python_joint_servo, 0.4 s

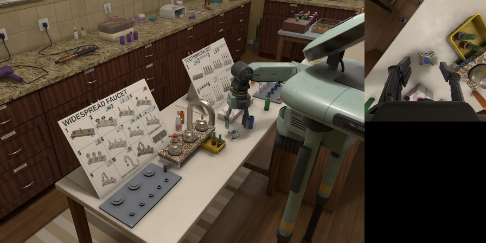R joints 75 105 -59 138 -57 98 100, 495 -2 932, 0 0 -100, 51 86 0, 68. Torso joints 581. Base. Camera -210 918 1664, 64 -55 -54, -65 -76 0
arm.servo_j([1.307, 1.825, -1.034, 2.416, -0.998, 1.710, 1.752])
arm.gripper.move(0.068)
torso.move(0.581)
base.move(0.000, 0.000, 0.000)

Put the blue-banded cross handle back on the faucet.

arm.servo_j([1.315, 1.787, -1.133, 2.478, -1.094, 1.655, 1.762])
arm.gripper.move(0.065)
